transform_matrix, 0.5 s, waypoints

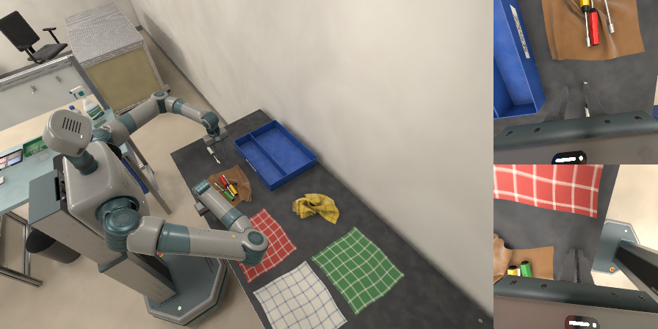R 363 -117 15, 0 0 -100, -100 -4 0, 6. L 567 205 71, 0 0 -100, -100 0 0, 38. Base. Camera 322 -797 1150, 23 60 -77, 85 -50 -13
right matrix: 0.040 -0.999 0.002 0.363 -0.999 -0.040 -0.002 -0.117 0.002 -0.002 -1.000 0.015; gripper: 0.006
left matrix: 0.000 -1.000 0.004 0.567 -1.000 0.000 -0.003 0.205 0.003 -0.004 -1.000 0.071; gripper: 0.038
base: 0.000 0.000 0.000

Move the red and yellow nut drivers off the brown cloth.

right matrix: 0.065 -0.998 0.000 0.390 -0.998 -0.065 -0.001 -0.108 0.001 0.000 -1.000 0.047; gripper: 0.022
left matrix: 0.000 -1.000 0.005 0.510 -1.000 0.000 -0.004 0.107 0.004 -0.005 -1.000 0.049; gripper: 0.041
